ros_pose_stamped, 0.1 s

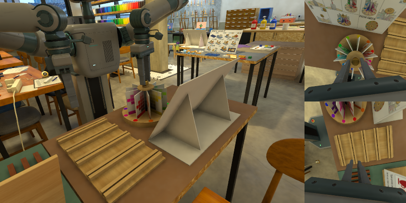R 515 -359 189, 0 0 -100, 95 -32 0, 18. L 519 -27 176, 0 0 -100, 31 -95 0, 40. Base. Camera 1090 -546 431, -65 63 -43, 71 70 -6
right_pose: {position: {x: 0.5148, y: -0.3588, z: 0.1893}, orientation: {x: 0.813, y: 0.582, z: 0.001, w: 0.002}}
right_gripper: {position: 0.0178}
left_pose: {position: {x: 0.5186, y: -0.0274, z: 0.1757}, orientation: {x: -0.987, y: -0.159, z: 0.001, w: 0.000}}
left_gripper: {position: 0.0404}
base: {forward: 0.0000, left: 0.0000, turn_left: 0.000}

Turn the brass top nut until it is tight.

right_pose: {position: {x: 0.5149, y: -0.3587, z: 0.1893}, orientation: {x: 0.813, y: 0.582, z: 0.000, w: 0.003}}
left_pose: {position: {x: 0.5190, y: -0.0277, z: 0.1756}, orientation: {x: -0.967, y: -0.253, z: 0.002, w: 0.001}}
left_gripper: {position: 0.0004}
base: {forward: 0.0000, left: -0.0001, turn_left: 0.000}
